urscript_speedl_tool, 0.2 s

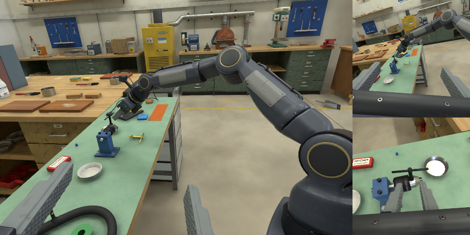R -270 343 788, -72 67 20, 28 0 96, 30. L -51 138 141, -6 7 100, 95 32 4, 110. Camera 488, -2 42 91, 100 5 0

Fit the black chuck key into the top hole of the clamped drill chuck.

speedl(in_tool([-0.005, -0.002, -0.197, 0.00, 0.00, 0.00]), a=5) # right
rq_move(185) # right
speedl(in_tool([0.000, 0.000, 0.000, 0.00, 0.00, 0.00]), a=5) # left
rq_move(0) # left
